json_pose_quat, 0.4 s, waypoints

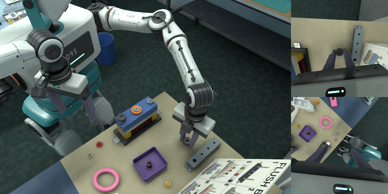R 276 -134 206, 0 0 -100, -97 -25 0, 100. L 586 64 30, 0 -1 -100, 99 -11 0, 31. Base. Camera 677 -333 745, -37 53 -77, 84 55 -2
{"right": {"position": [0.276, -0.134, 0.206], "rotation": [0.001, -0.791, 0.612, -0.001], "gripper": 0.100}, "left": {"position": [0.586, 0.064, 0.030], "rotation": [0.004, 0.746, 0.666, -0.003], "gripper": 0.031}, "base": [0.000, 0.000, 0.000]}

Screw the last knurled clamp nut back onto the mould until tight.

{"left": {"position": [0.563, 0.069, 0.113], "rotation": [-0.001, 0.743, 0.670, -0.003], "gripper": 0.022}}
